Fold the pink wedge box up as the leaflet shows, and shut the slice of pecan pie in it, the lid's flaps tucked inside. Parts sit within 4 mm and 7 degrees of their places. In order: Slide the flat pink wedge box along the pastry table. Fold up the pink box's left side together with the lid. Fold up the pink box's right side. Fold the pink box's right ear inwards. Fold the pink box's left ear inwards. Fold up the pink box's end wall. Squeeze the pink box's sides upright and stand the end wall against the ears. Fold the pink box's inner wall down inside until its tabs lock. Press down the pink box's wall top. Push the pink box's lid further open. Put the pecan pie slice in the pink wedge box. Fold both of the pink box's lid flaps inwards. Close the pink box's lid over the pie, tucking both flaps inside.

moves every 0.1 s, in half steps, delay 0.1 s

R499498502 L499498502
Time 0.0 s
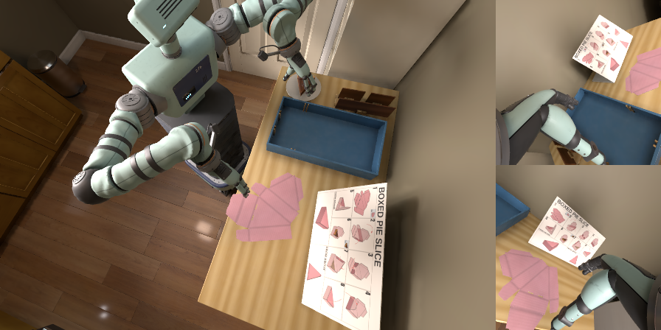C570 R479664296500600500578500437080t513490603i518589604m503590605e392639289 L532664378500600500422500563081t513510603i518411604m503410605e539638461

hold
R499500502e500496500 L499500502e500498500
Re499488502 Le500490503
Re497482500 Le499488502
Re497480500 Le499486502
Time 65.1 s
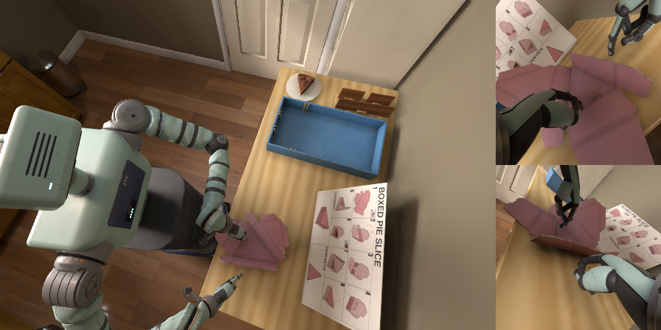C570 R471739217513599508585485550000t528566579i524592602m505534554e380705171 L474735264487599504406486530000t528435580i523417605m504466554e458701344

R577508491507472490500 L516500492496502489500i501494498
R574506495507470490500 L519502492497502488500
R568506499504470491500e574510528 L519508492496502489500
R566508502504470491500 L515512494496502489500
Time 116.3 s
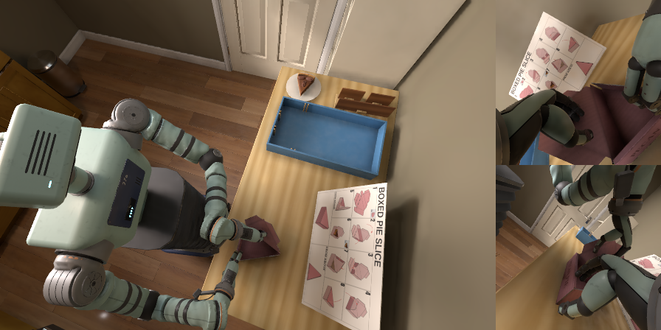C570 R473729239504596527544474586050t513507605i517569605m503571605e399725204 L492717263511597520404505527026t513480604i518441605m504442605e453703329

R500502493493498502500i500475496 L470496483488500503500
R503482490t500499500i500477497m500502501e518488483 L446492475481502506500m500498500
R504448491490506503500i500485497m500502500e527478470 L432486494478510509500m500499500e476528515
R506418495488516503500i501509502m500501500e537466458 L426484522479516512500m500500499e491522546
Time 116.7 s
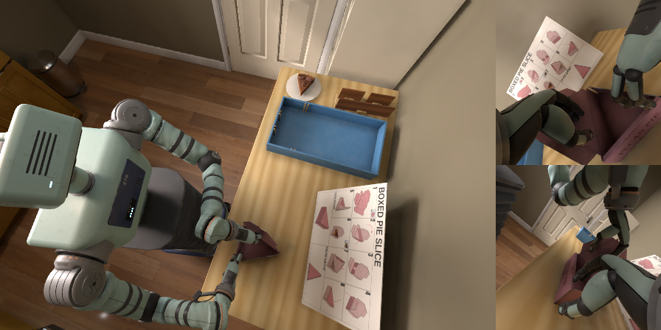C570 R473727238503597526543476587041t513507605i517551603m503571605e401724202 L487717260509599512404505527027t513480604i518441605m503440606e449706328

R510418497486526502500t500496500i501524504m500504500e537464460 L426484542479522514500m500501499e505512569
R515432496486532502500t500501500i501521502m500499500e535468466 L435484553481524516500t500503500i500497500m500499500e514504581
R518442496488532503500t500496500i500518500m500504500e537466470 L460484560484522515500e509502582
R521446496488532503500t500499500i500507500m501500500e539464474 L485484559484518515500t500504500i500497500m500497500e498504579
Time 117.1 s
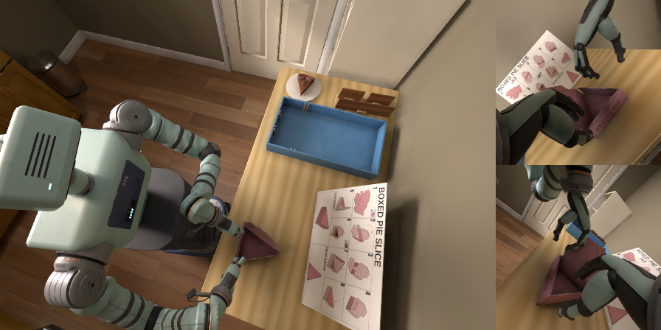C570 R476711236505599516559485579053t513505605i518567606m503574605e409717193 L471713267500600495409502541027t513480604i518441605m503440605e449710341

R522452497489534502500t500494500i500509500m500506500e540464480 L506484555486514512500t500504500i500497500m500497500
R522458501489536502500t500497500i500504500m500503500e541464486 L519484552488510509500m500497500
R521462508492536501500t500494500i500506500m500506500 L524482551488510509500t500504500i500496500m500496500
R520466513492536501500 L524482551490510507500
